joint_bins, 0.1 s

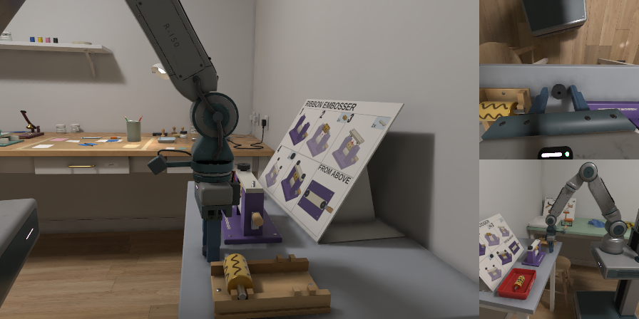R joints 3 29 -3 122 3 30 -1, 476 -41 17, -1 0 -100, 13 99 0, 44. Torso joints 442. Camera 339 -537 274, 34 92 -20, 94 -35 3

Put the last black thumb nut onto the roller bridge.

129 127 129 129 129 126 127 32 128
